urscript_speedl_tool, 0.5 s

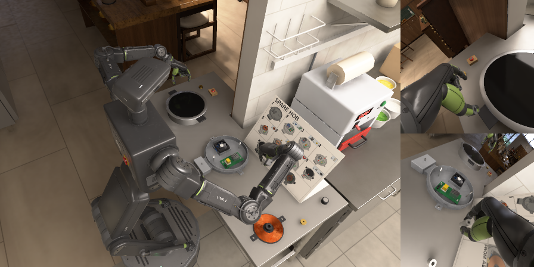R 316 1103 770, 0 100 1, -52 -1 86, 3, tips 15 34 124, 16 60 125, 6 45 63, -10 42 56, -22 42 51. L -84 1092 1323, 6 98 -18, -94 -1 -35, 47, tips 15 -4 124, 15 -90 125, 6 -44 74, -10 -41 66, -21 -39 59. Base. Camera 1205, 2 76 65, 100 -2 0

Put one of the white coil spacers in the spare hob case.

speedl(in_tool([0.001, 0.222, -0.010, -0.02, 0.00, 0.00]), a=5) # right
rq_move(255) # right
set_thumb([0.000, 0.000, 0.000]) # right
set_index([0.000, 0.000, 0.000]) # right
set_middle([0.000, 0.000, 0.000]) # right
set_ring([0.000, 0.000, 0.000]) # right
set_little([0.000, 0.000, 0.000]) # right
speedl(in_tool([-0.001, 0.000, 0.000, 0.00, 0.00, 0.00]), a=5) # left
rq_move(128) # left
set_thumb([0.000, 0.000, 0.000]) # left
set_index([0.000, 0.000, 0.000]) # left
set_middle([0.000, 0.000, 0.000]) # left
set_ring([0.000, 0.000, 0.000]) # left
set_little([0.000, 0.000, 0.000]) # left
set_base([0.000, 0.000, 0.000])
